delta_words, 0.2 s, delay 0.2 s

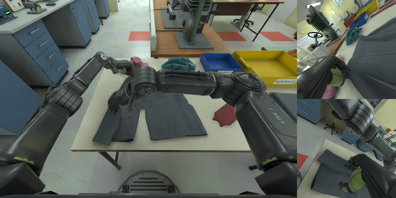R -112 416 266, 0 100 0, -96 0 29, 50, tips 15 14 125, 21 79 125, 4 79 125, -12 79 122, -28 81 110. L -121 489 613, 19 97 16, -74 25 -62, 0, tips 10 -50 119, 22 -57 125, 4 -62 127, -12 -51 122, -27 -53 109. Base. Head 0 50. Camera 518, 0 77 64, 100 0 0

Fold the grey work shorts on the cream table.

R left 29 down 11 near 27 ccw 2t500500500i500500500m500500500r500500500l500500500 L right 0 tipaway 0t510473483i498522489m501517492r500501499l500500500 E499500
